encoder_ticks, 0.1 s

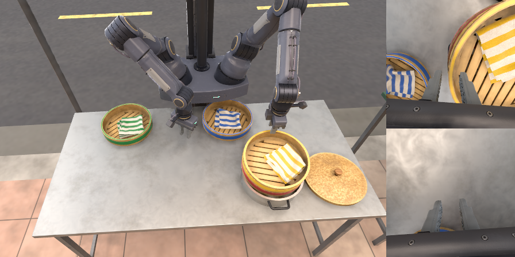R joints 5 43 25 116 123 -45 99, 397 -108 896, 0 -1 -100, -58 -81 0, 28. L joints -3 32 -11 100 -20 56 94, 442 265 958, -13 3 -99, 99 -6 -13, 29. Torso joints 564. Base. Camera 1144 -93 1796, -65 2 -76, 6 100 -2
2102,2543,2329,3364,3451,1531,3171,28,2008,2413,1927,3185,1819,2682,3120,29,564,0,0,2048

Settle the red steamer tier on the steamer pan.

2102,2543,2329,3364,3451,1531,3171,28,2015,2432,1923,3197,1816,2650,3121,29,564,0,0,2048
